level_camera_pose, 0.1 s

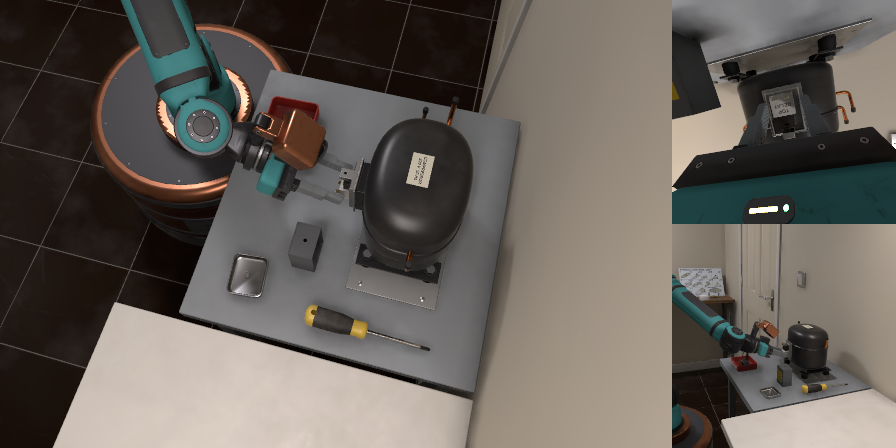R -14 772 373, 91 34 -25, 26 0 97, 44. Camera 864, -2 93 37, 100 3 0
R497693343591534475526500597044

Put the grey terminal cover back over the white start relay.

R494692344
